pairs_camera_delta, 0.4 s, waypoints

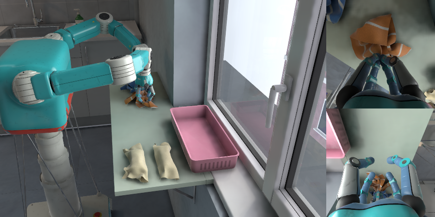R -88 -54 1420, -1 84 54, -82 -31 48, 42, tips 0 -27 123, 28 0 123, 0 28 123, -27 0 123. L -121 -113 1666, -1 89 46, 97 -11 23, 0, tips 0 6 124, 8 0 127, 0 -7 128, -5 0 124. Base. Camera 768, -1 -88 -47

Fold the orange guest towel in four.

R: position x=+0 y=+0 z=+0 grip=+1 index index_x=+0 index_y=+0 index_z=+0 middle middle_x=+0 middle_y=+0 middle_z=+0 ring ring_x=-1 ring_y=+0 ring_z=+0 | L: position x=-2 y=-23 z=-14 rotation rx=+0.0 ry=+0.0 rz=+0.0 thumb thumb_x=+0 thumb_y=-26 thumb_z=-19 index index_x=-39 index_y=+0 index_z=-31 middle middle_x=+0 middle_y=+41 middle_z=-32 ring ring_x=+33 ring_y=+0 ring_z=-29 | base forward=+0 left=+0 turn_left=+0.0
